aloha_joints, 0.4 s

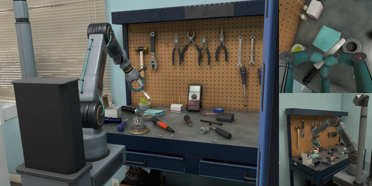R joints -9 29 92 155 -51 63, 664 -11 176, 40 -37 -84, -86 17 -49, 10, tips 0 -15 133, 6 3 128, -15 7 133. Torso joints 533. Camera -842 -600 498, 91 37 -21, 37 -93 -5
[-0.161, 0.505, 1.612, 2.701, -0.884, 1.101, 0.07, 0.000, -0.015, 0.133, 0.006, 0.003, 0.128, -0.015, 0.007, 0.133, 0.533]

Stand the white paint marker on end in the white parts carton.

[-0.209, 0.417, 1.715, 2.722, -0.739, 1.398, 0.00, 0.000, -0.011, 0.130, 0.006, 0.003, 0.128, -0.009, -0.001, 0.128, 0.533]
